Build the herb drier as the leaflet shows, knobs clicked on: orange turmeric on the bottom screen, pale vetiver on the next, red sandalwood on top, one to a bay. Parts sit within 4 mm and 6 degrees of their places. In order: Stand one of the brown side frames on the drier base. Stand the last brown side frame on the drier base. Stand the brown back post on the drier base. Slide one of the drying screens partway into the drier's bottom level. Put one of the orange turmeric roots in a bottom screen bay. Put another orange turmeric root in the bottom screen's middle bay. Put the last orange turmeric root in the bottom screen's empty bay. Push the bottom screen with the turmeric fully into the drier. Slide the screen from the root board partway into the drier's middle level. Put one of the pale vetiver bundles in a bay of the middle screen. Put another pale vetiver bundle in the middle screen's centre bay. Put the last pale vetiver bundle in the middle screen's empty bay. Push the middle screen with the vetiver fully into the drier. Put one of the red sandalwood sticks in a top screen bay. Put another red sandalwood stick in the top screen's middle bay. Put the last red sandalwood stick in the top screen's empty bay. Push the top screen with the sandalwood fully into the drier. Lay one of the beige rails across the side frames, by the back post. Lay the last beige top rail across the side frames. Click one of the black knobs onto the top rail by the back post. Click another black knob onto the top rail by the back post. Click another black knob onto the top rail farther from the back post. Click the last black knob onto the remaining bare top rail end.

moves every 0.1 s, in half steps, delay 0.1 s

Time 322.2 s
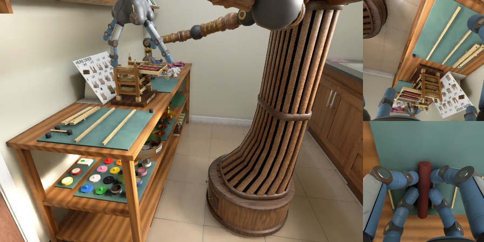C526 R434617713500600500418500443026t500476678i527501678m503522676r479496677e535525692 L463527446494597525446518418180t500600679i646500657m500401679r354500658e559492391

Rm495493497r507507497
hold
R501502502
R501488502
R501470502i487497494m494493497r507508496
R502442499
R507424490501500502500t500503498i492496496m494493497r507508497
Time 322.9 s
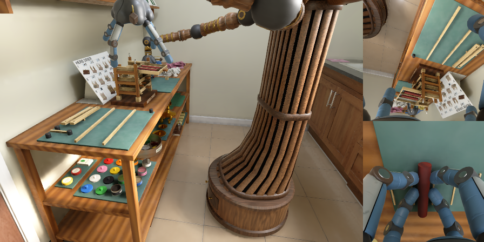C526 R434613714500600500418500443026t500477677i525501678m502523677r478497677e535523693 L463527446494597525446518418180t500600679i646500657m500401679r354500658e559492391

R519422466t500502499i493496497m494494498r506507498e529466531
R533432439t500503499i492496496m494493497r507508497e534470534
R539444423500500500500i491496496m494491496r509508496e537484529
R541450416t500505498i490496495m494490495r509508495e531488522
